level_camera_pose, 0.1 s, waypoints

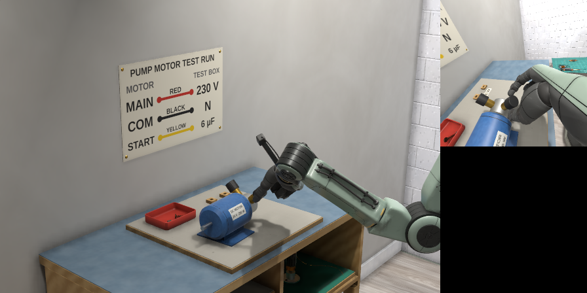R 112 631 1577, -57 71 43, 65 6 76, 16, tips 9 32 149, 31 79 150, 8 54 84, -14 50 75. Base. Camera 751, 0 30 95, 100 0 0
R528658644443571543565506576016t500500500i500500500m500500500r500500500 B500500500

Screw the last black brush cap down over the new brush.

R528658644443570543564505576003t492510500i507491500r500500499
